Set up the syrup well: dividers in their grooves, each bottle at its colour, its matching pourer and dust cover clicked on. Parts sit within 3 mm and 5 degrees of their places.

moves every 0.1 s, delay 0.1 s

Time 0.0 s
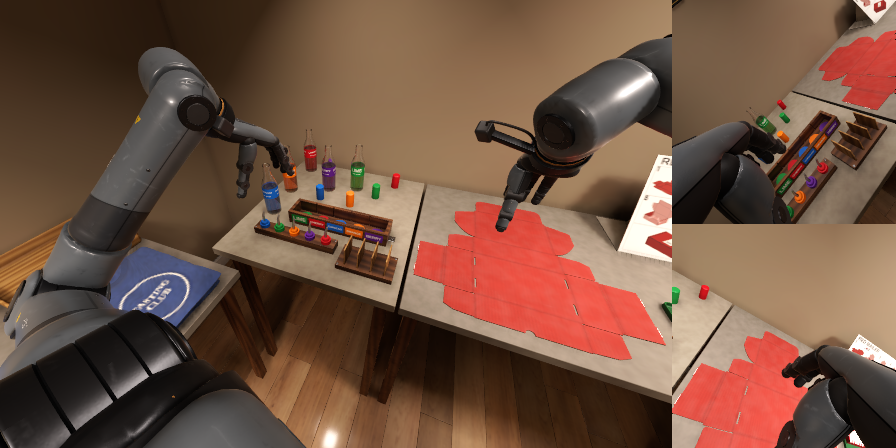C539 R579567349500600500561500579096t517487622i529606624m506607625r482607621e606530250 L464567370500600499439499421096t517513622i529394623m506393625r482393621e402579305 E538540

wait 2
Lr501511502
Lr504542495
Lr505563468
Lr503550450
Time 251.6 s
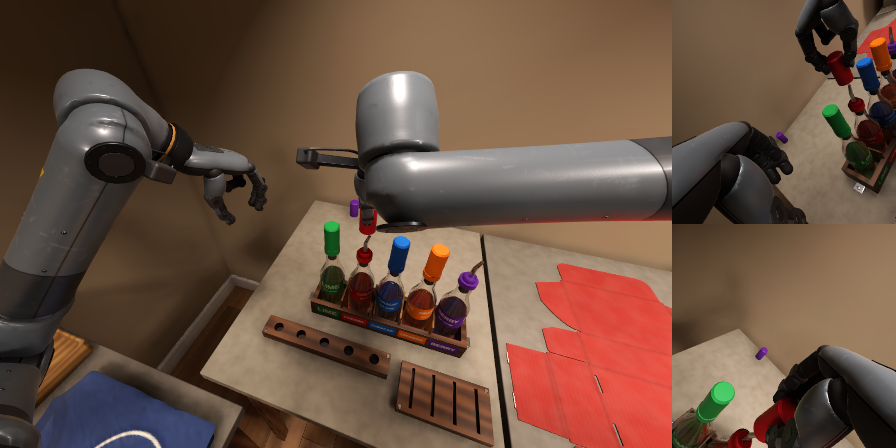C540 R514567342501600505512495599023t517526623i525565625m506566624r486543556e599523289 L459569343503600503434504425037t517480624i526427625m506427625r487460566e394585282 E508541

R500520501
R500521500
R499521499
R500521499t501519494
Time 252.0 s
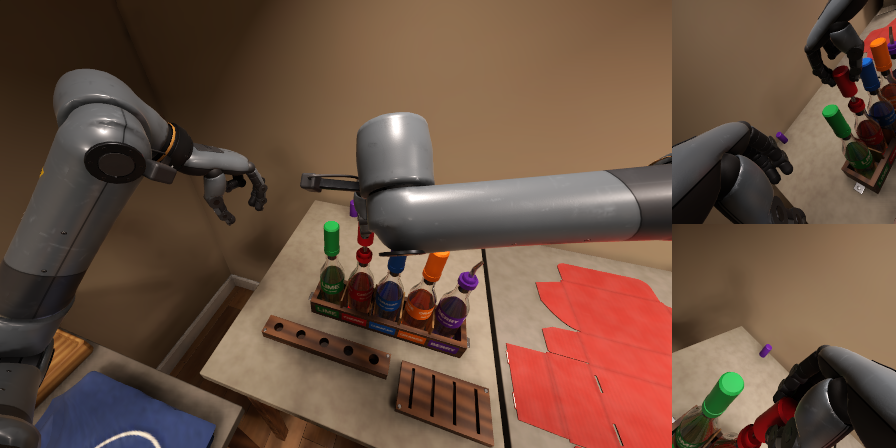C540 R513575342499600506512494599023t517526623i525565625m506566624r486543556e599527289 L459569343503600503434504425037t517480624i526427625m506427625r487460566e393585282 E508541

R500518500e502505501
R500514500
R500508500
hold
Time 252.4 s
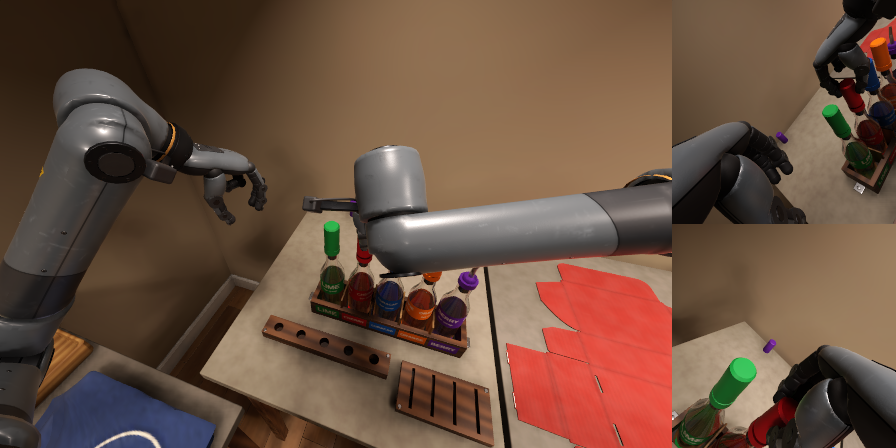C540 R513583342499600506512494599023t515526623i525565625m506566625r486543556e599530291 L459569343503600503434504425037t517480624i526427625m506427625r487460566e393585282 E508541

R500500499
hold
hold
Rt502514497i499492498m500493498
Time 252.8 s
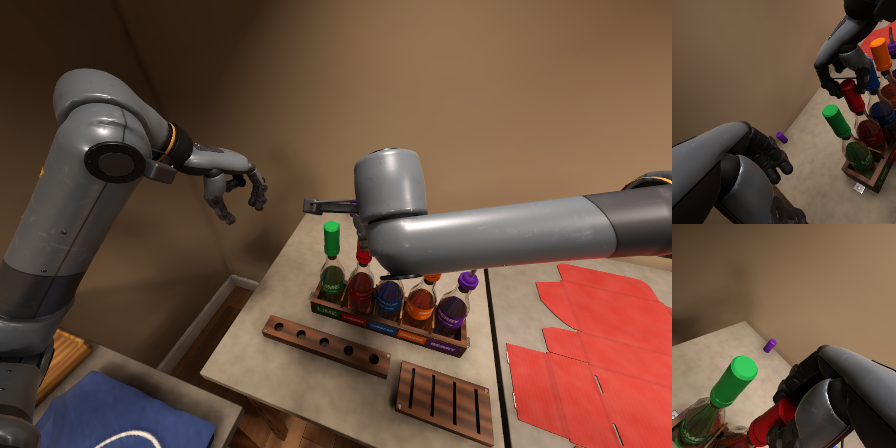C540 R513583342499600506512494599023t515526623i525565625m506566625r486543556e600530291 L459569343503600503434504425037t517480624i526427625m506427625r487460566e394585282 E508541

R500499500t501504499i500498499m500498499
Rt500499500i500501500m500501500
R500498500t500499500i500501500
R500492500t500499500i500502500m500502500
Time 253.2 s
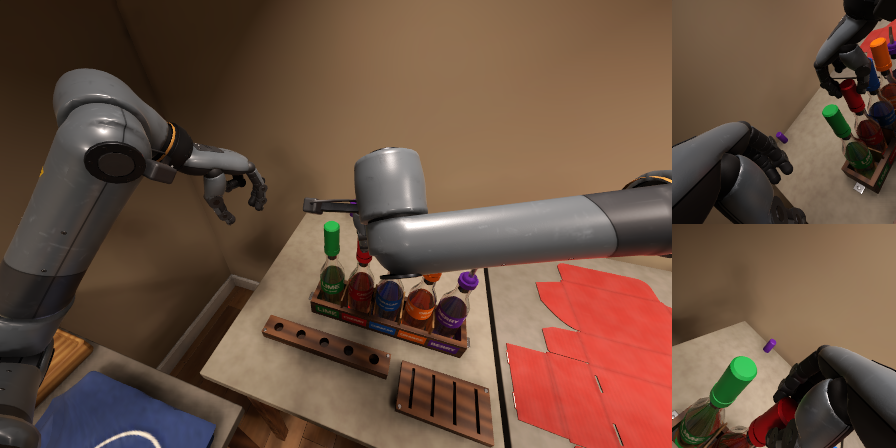C540 R513582342499600506512494599027t515524623i525566625m506567625r486543556e600530290 L459569343503600503434504425037t517480624i526427625m506427625r487460566e394585282 E508541

R500485499t500498500i500502500m500503500
R500481497t500494500i501508500m500506500r500499502
R500482494t501495500i501507500r500499505
R499490487t501498500i500504500r500499505
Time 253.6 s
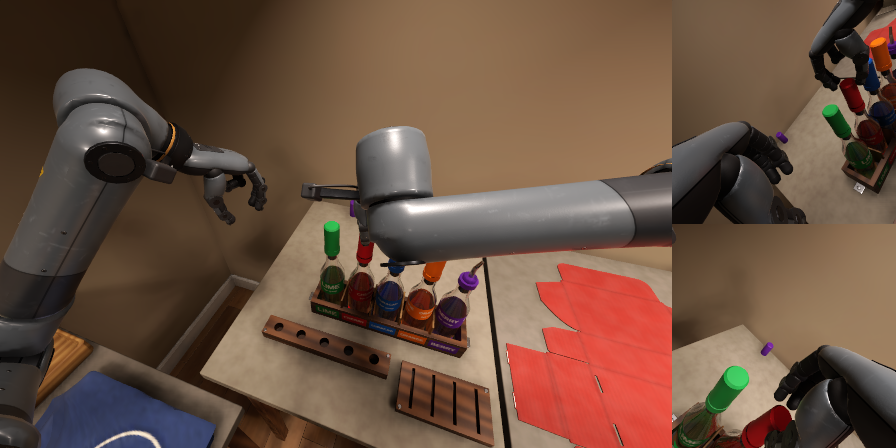C540 R513576342499600506512494599035t515520623i526572625m506572625r486543557e600528290 L459569343503600503434504425037t517480624i526427625m506427625r487460566e394585282 E508541

R499498483r500499505
R500505488t501501500r500499505
R500510494r500499504
R499512498r500499503
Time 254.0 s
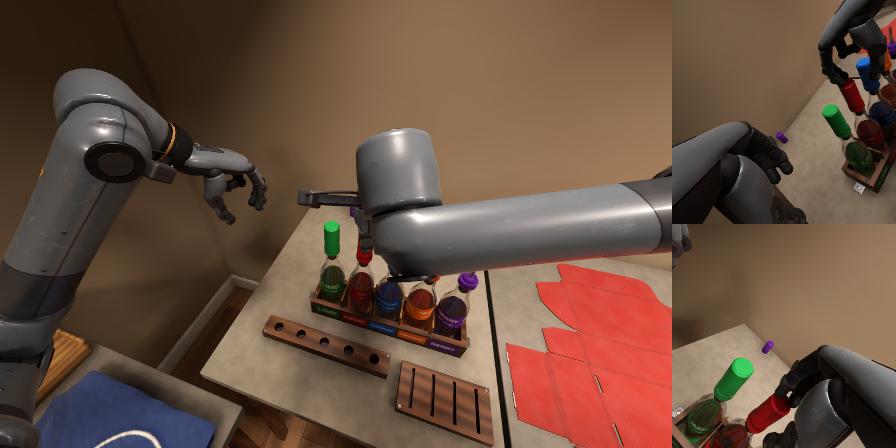C540 R513576336499600507512493599038t517520623i526574625m506574624r487541565e601527289 L459569343503600503434504425037t517480624i526427625m506427625r487460566e393585283 E508541

R500515499i500500499
R501519499e500505502
R501522500m500500501e500505502
R500522500
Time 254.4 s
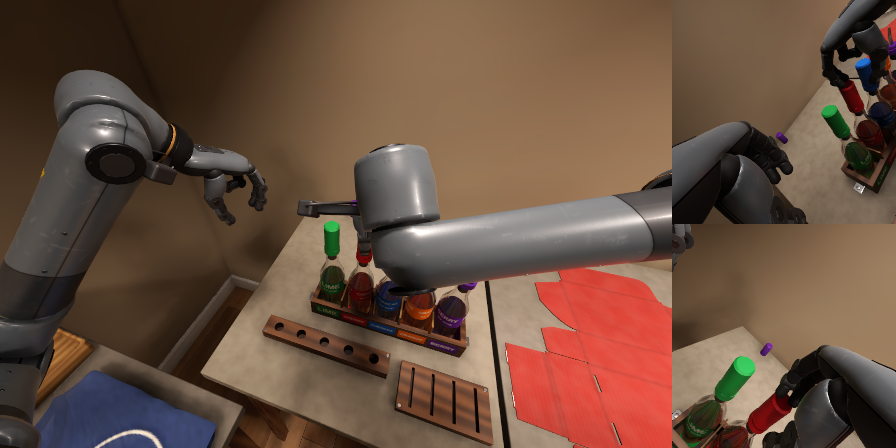C540 R513577337499599510512490599038t517520623i526574624m506573623r487540566e601528290 L459569344503600503434505425037t517480624i526427625m506427625r487460566e393586283 E508541

Ri500500501
Rm500500503
hold
R501520499i500500501
R501514499i500500502m500501504
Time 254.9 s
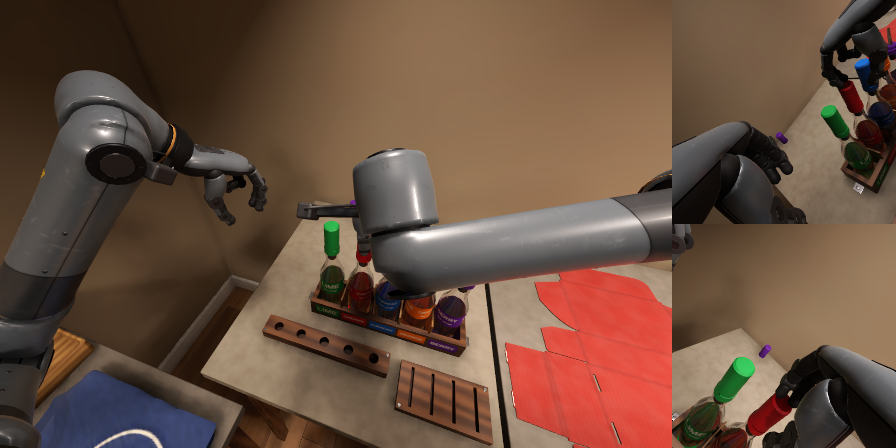C540 R513577337499599512512488599037t517520623i526573624m506573623r487540566e600527290 L459569344503600503434505425037t517480624i526427625m506427625r487460566e393586283 E508541

R501506500t500496500i500504502m500505504
R501496501i500505501m500506503
R500487503i500505500m500506502
R501484511498500500500i500502499
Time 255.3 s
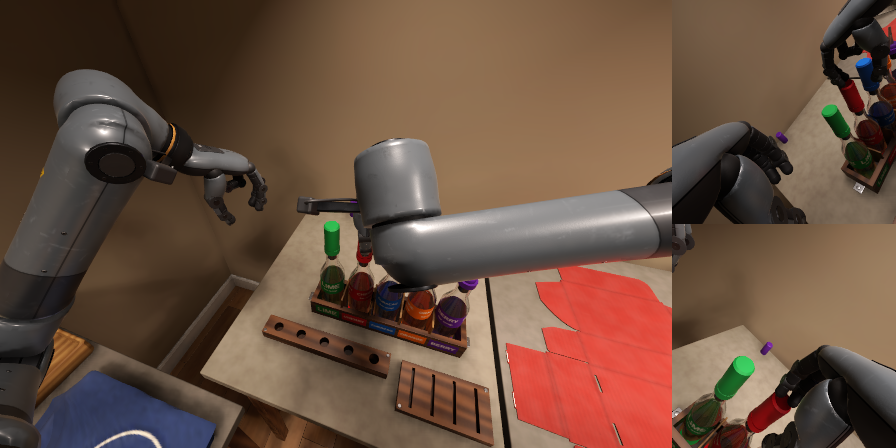C540 R513575336500600507512493599045t517517623i526577626m506578626r487540566e600526288 L459569343503600503434504425037t517480624i526427625m506427625r487460566e393585282 E508541

R502490516i500500499m500500498
R502500514500500499500m500498498
R501507509i500499500
R500506504
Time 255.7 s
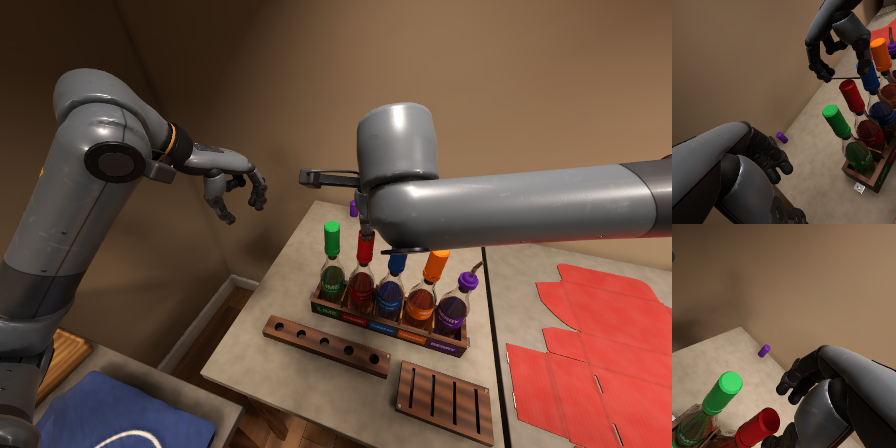C540 R514572342501600506512494599046t517516623i526578625m506578625r487540566e599526289 L459569343503600503434504425037t517480624i526427625m506427625r487460566e394585282 E508541

R500503501
hold
hold
hold
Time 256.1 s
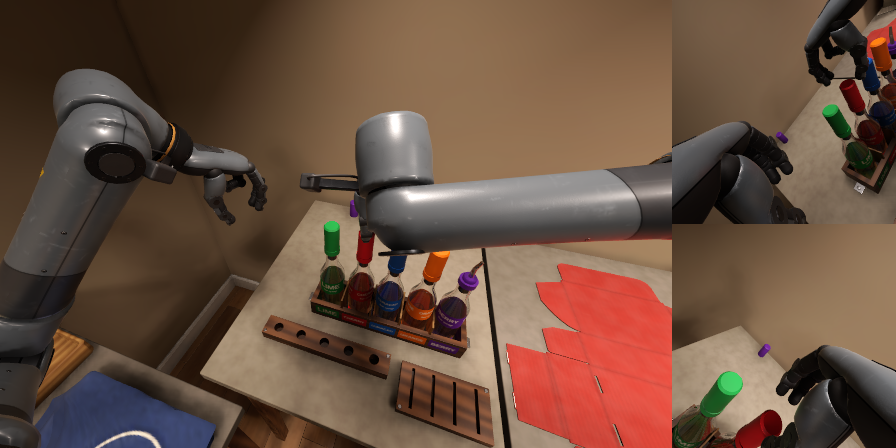C540 R514574342501600506512494599045t517516623i526577625m506578625r487540566e599526290 L459569343503600503434504425037t517480624i526427625m506427625r487460566e394585282 E508541

hold
R501508500
R501517500e501505501
R500524500e499507503
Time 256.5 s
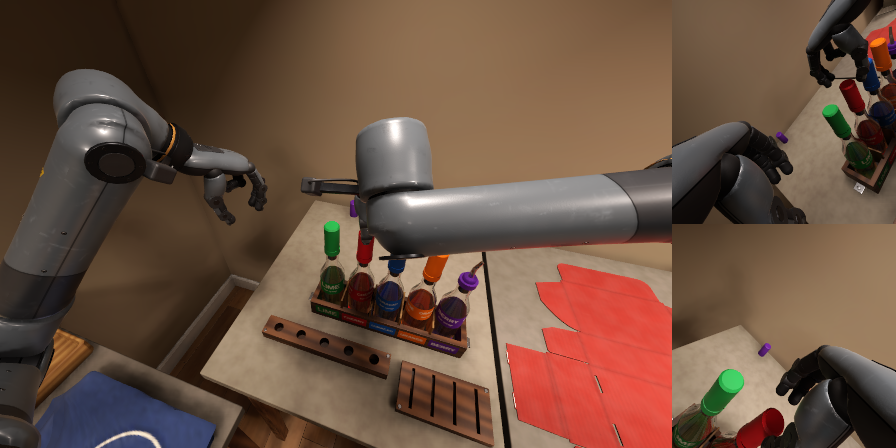C540 R514577342501600506512494599045t517516623i526577625m506578625r487540566e600528290 L459569343503600503434504425037t517480624i526427625m506427625r487460566e394585282 E508541

R500527500
R500529500
R500528499
R500524499
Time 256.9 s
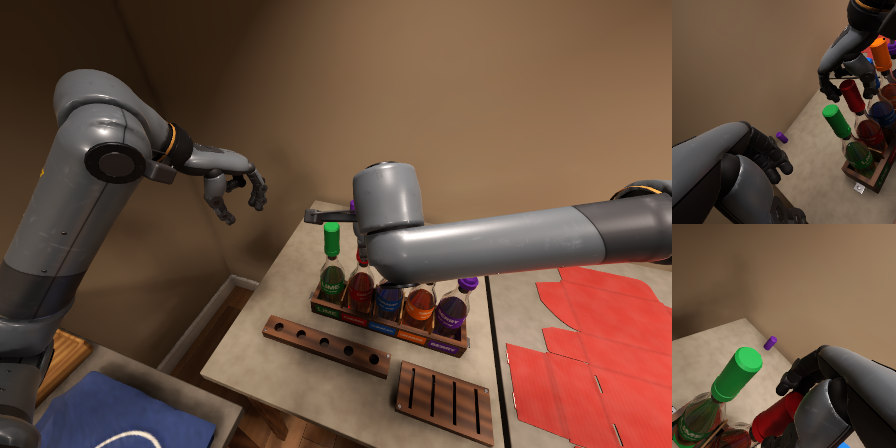C540 R514588342501600506512494599045t517516623i526577625m506578625r487540566e599532291 L459569343503600503434504425037t517480624i526427625m506427625r487460566e394585282 E508541

R500518500
R500509500
hold
hold
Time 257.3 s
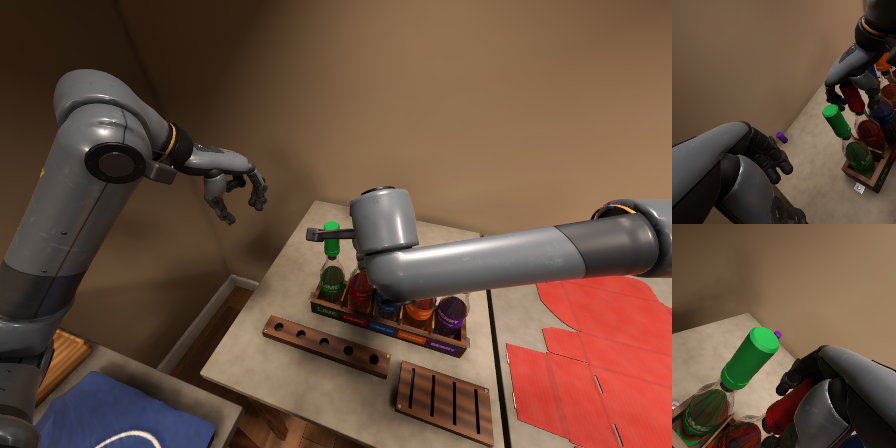C540 R514595342501600506512494599045t517516623i526577625m506578625r487540566e599536292 L459569343503600503434504425037t517480624i526427625m506427625r487460566e394585282 E508541

R500500500t500503500i500497500m500497500
Rt500505500i500495500m500495500
Ri500495500m500495500
Rt500504500i500495500m500495500
Rt500504500i500495500m500495500
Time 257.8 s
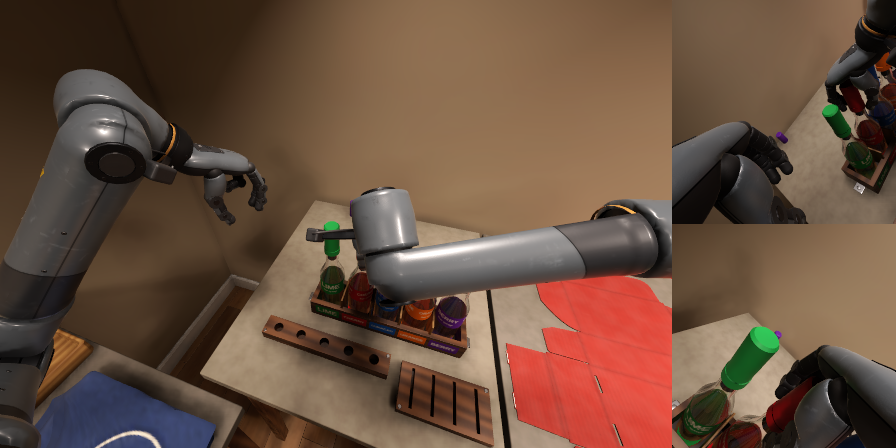C540 R514595342501600506512494599036t517520623i526572625m506573625r487540566e599536292 L459569343503600503434504425037t517480624i526427625m506427625r487460566e394585282 E508541

Ri500495500m500495500
Rt500504500i499495500m500495500
Rt500504500i499494500m500497500
Ri500497499m500497499
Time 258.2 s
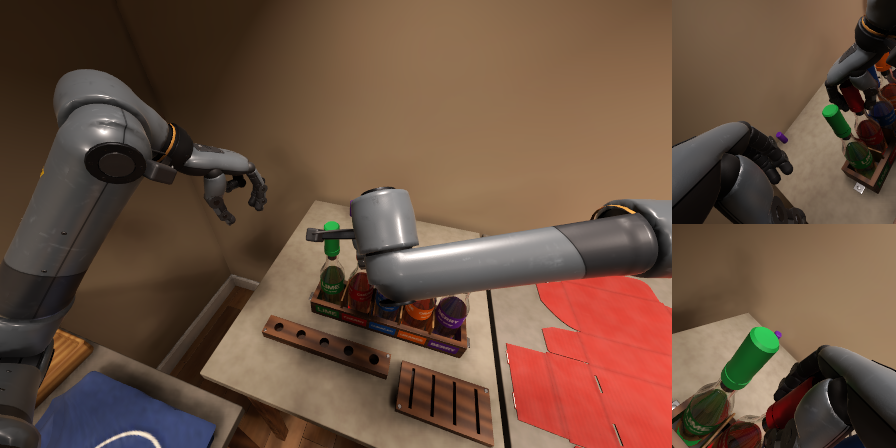C540 R514595342501600506512494599028t517523624i525567625m506567625r487540566e599536292 L459569343503600503434504425037t517480624i526427625m506427625r487460566e394585282 E508541

Rt501514497i500494498m500493497r500500498
Rt502524493i499489496m500489495r500500497
Rt503526492i499488496m500488495r500500497
Rt503526492i499486496m500487495r500500497
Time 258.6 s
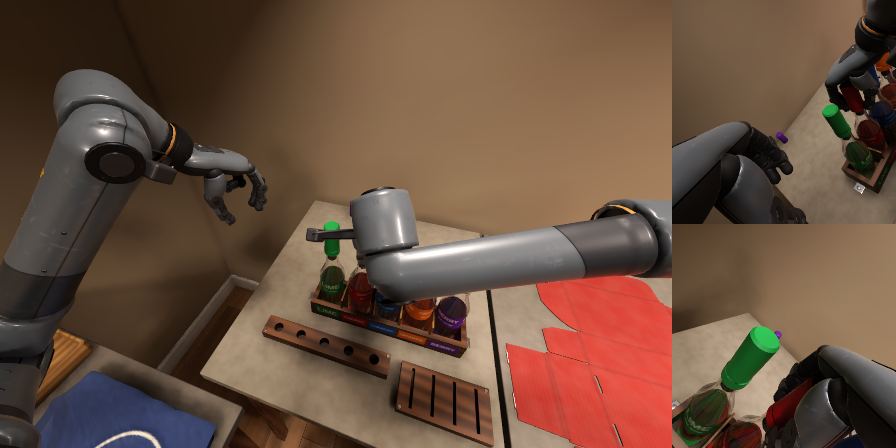C540 R514595342501600506512494599025t516525623i525566624m506567624r487540564e599536292 L459569343503600503434504425037t517480624i526427625m506427625r487460566e394585282 E508541

Rr500500497
Rr500500497
Rm500487495r500500497
hold
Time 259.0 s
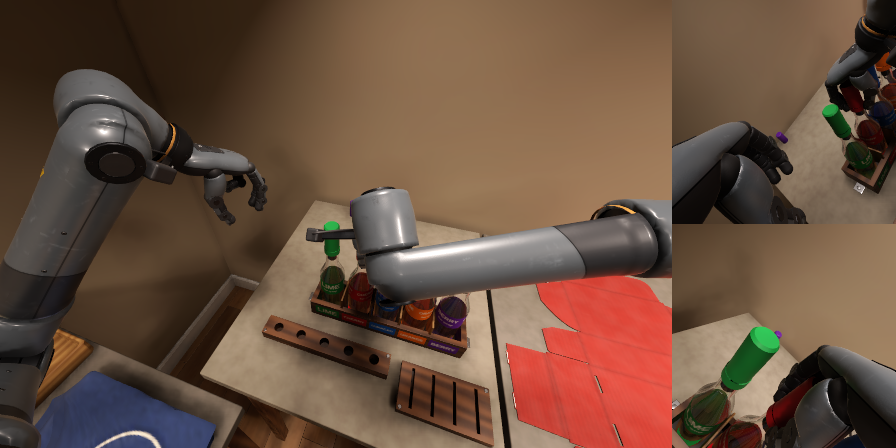C540 R514595342501600506512494599025t516525623i525566625m506566624r487540559e599536292 L459569343503600503434504425037t517480624i526427625m506427625r487460566e394585282 E508541

Rr500501498
R500497499
R500495499
R499495499r500501498
R498495498
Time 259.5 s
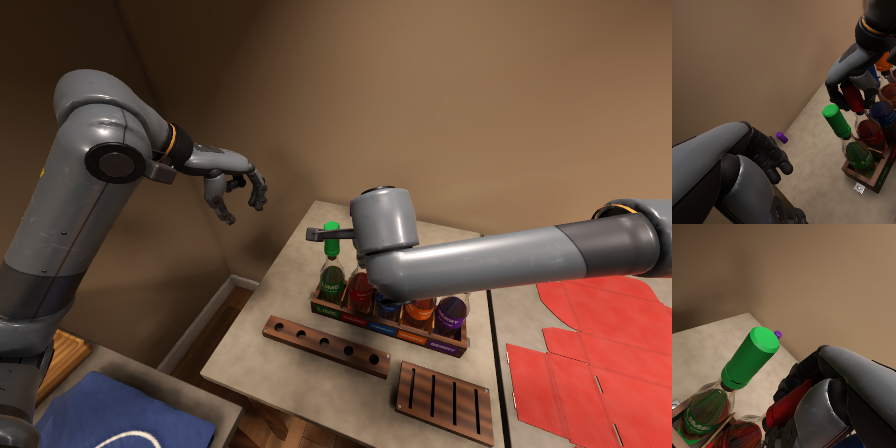C541 R514594342501600506512494599025t516525624i525566625m506566624r487541558e599536292 L459569343503600503434504425037t517480624i526427625m506427625r487460566e393585282 E508541

hold
hold
R500498499
hold
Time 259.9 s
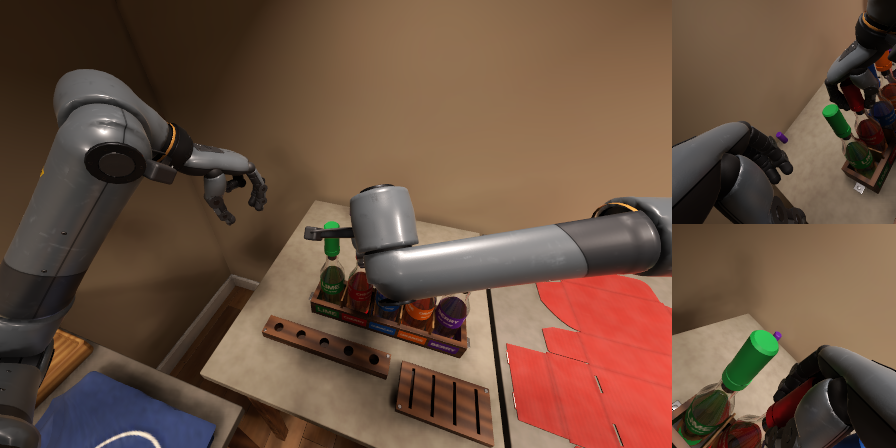C541 R513593342501600506512494599025t516525624i525566625m506566624r486542556e599536292 L459569343503600503434504425037t517480624i526427625m506427625r487460566e394585282 E508541

hold
hold
hold
hold
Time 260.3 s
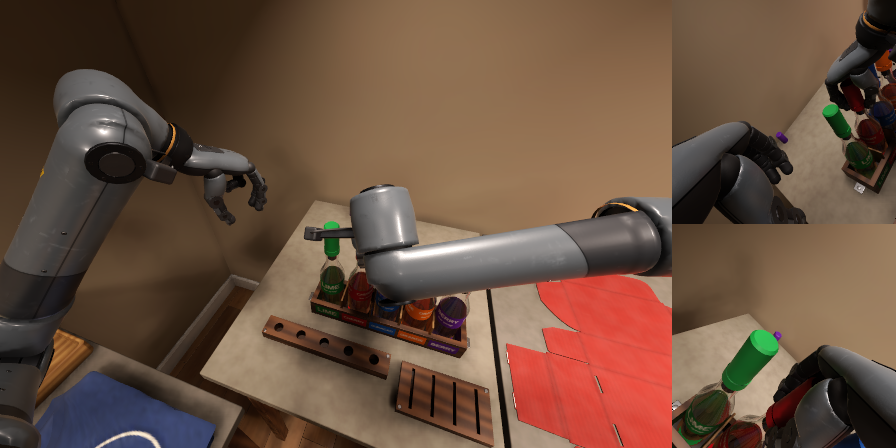C541 R513593342501600506512494599025t516525624i525566625m506566624r486542556e599536292 L459569343503600503434504425037t517480624i526427625m506427625r487460566e393585282 E508541

R500499499
R500500499
R500502499t503520494i499490497m500490497
R500502499t501507499i500497499m500497499
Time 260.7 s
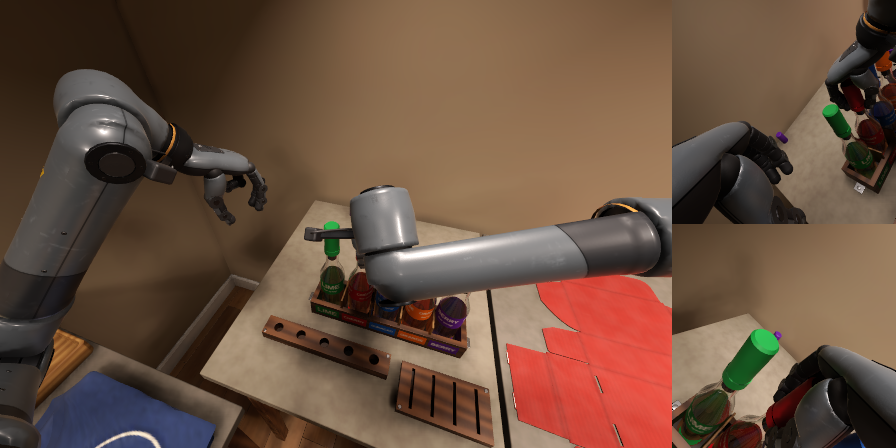C541 R513594342501600506512494599025t516525624i525566625m506566624r486542556e599536292 L459569343503600503434504425037t517480624i526427625m506427625r487460566e393585282 E508541

R500501499t500499500i500501500m500501500
Rt500499500i500501500
Rt500498500i500501500m500501500
Rt500498500i500502500m500502500
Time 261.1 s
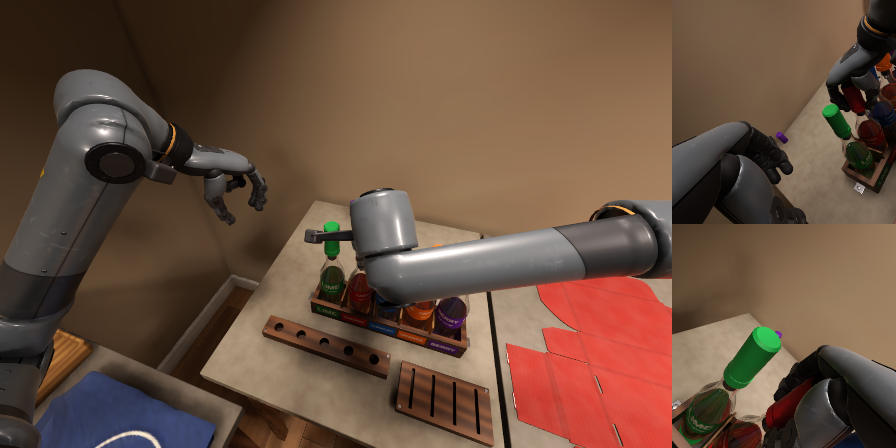C540 R513595342501600507512493599029t516523624i525568625m506568625r486542556e599536293 L459569343503600503434504425037t517480624i526427625m506427625r487460566e394585282 E508541

Rt500495500i501506500m500506500r500499502
R500500500t500493499i501511499m500510499r500499505
Rt500495500m500509499r500498506
Ri500504500m500504500r500499506
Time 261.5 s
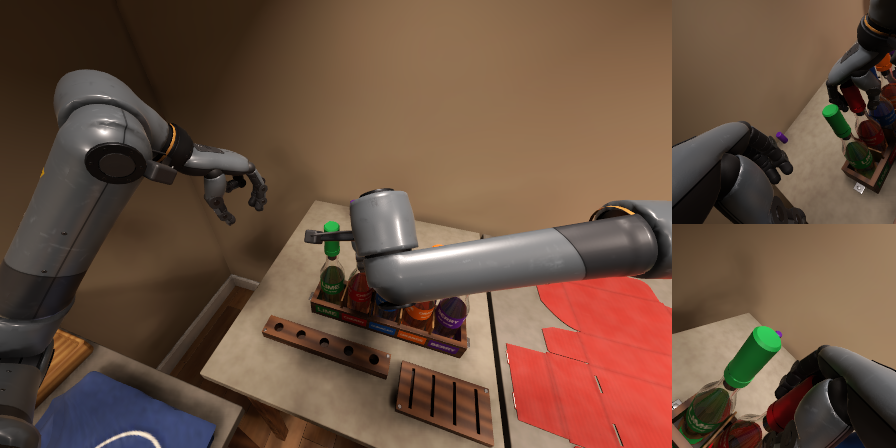C540 R513595342501600506512494599043t516517623i526576624m506576624r487541560e599536293 L459569343503600503434504425037t517480624i526427625m506427625r487460566e393585282 E508541

R500498500r500500505 L500499500
R500491500m500499500r500500504e501492498 L500494500
R500482500i500499500e500487497 L500491500
R500474499 L500494500
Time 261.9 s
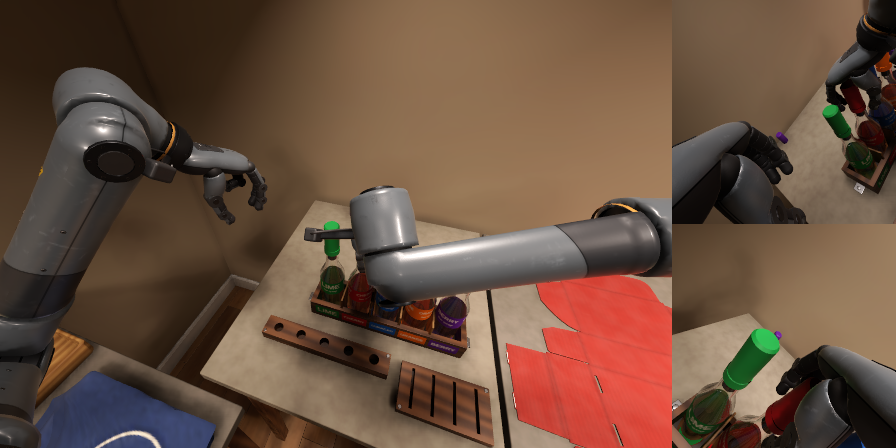C541 R513593342501600506512494599046t516516624i526578625m506578625r487540566e599535292 L459568343503600503434504425037t517480624i526427625m506427625r487460566e394585283 E508541

R500469499
R500467500
R500466501
R500462501e499481494
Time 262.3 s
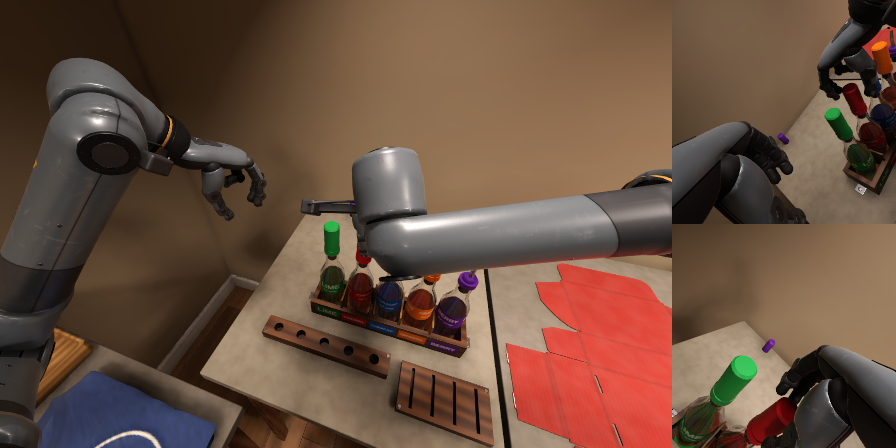C540 R513578342501600506512494599046t516516624i526578625m506578624r487540566e599527290 L459567344503600503434504425037t517480624i526427625m506427625r487460566e394584284 E508541

R501459500e498480493
R500462500e498483494
R500470500
R500484500
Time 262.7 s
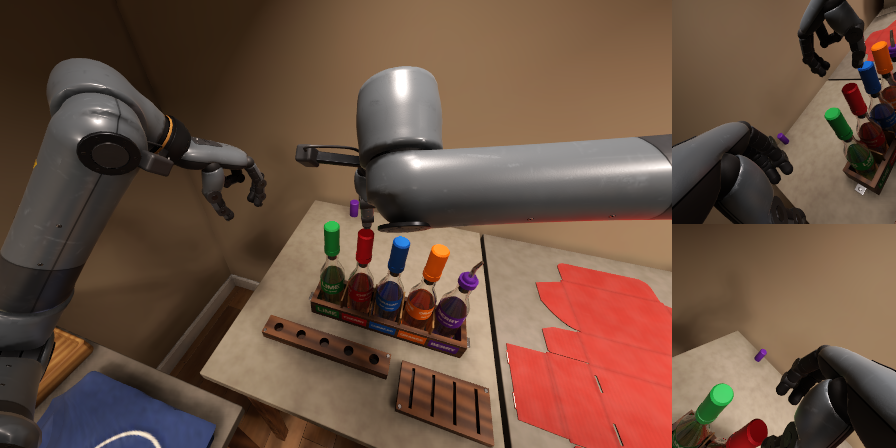C540 R513563342501600506512494599046t516516624i526578625m506578624r487540566e599521288 L459567344503600503434504425037t517480624i526427625m506427625r487460566e394584284 E508541

R500495500
hold
hold
hold
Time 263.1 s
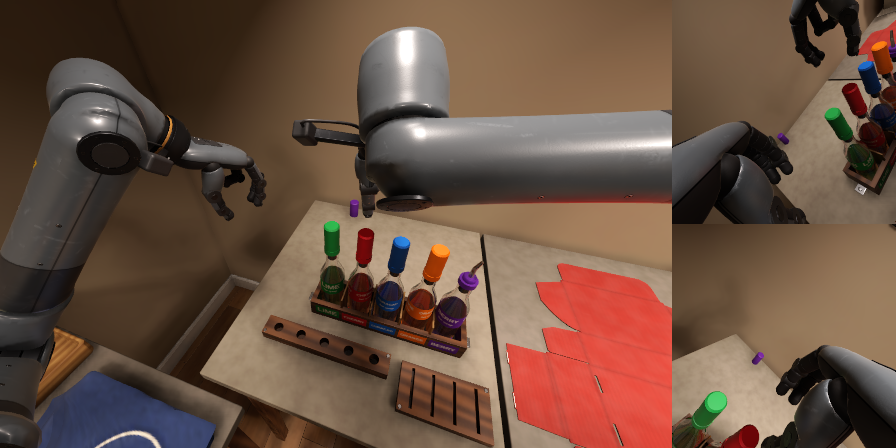C540 R513559342501600506512494599046t516516624i526578625m506578624r487540566e598519287 L459567344503600503434504425037t517480624i526427625m506427625r487460566e394584284 E508541

B500500499
B500500490
B500500475
R502500500 L502499500 B500500457
B500500444
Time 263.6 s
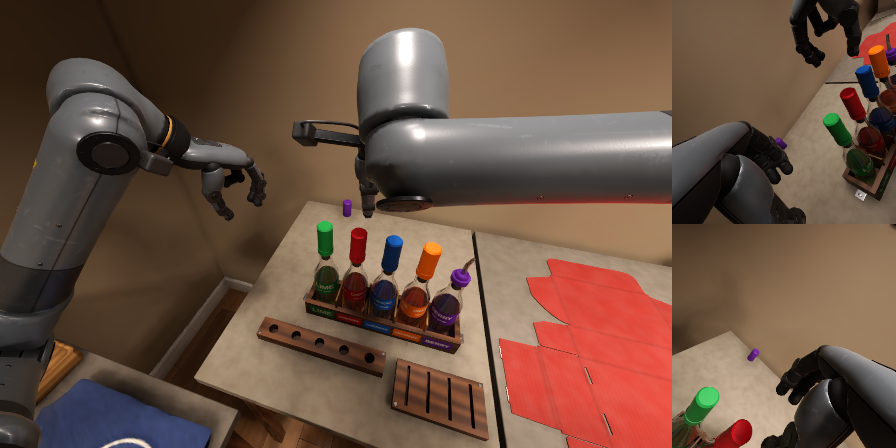C540 R514559342501600506512494599046t516516624i526578625m506578624r487540566e599519287 L459567344503600503434505425037t517480624i526427625m506427625r487460566e395584284 E508541

R504500500 B500500436
L502500500 B500500433
B500500433
B500500437
